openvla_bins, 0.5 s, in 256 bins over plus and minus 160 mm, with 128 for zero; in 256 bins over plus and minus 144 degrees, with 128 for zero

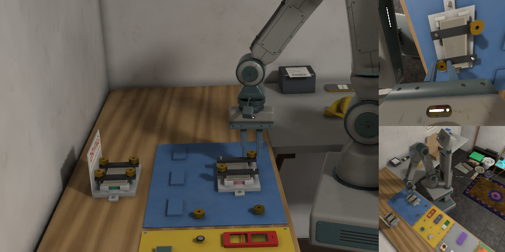R 163 67 1460, 5 92 38, -99 0 12, 25. Camera 1484, -5 -92 -38

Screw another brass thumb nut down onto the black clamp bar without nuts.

128 128 128 131 179 149 38
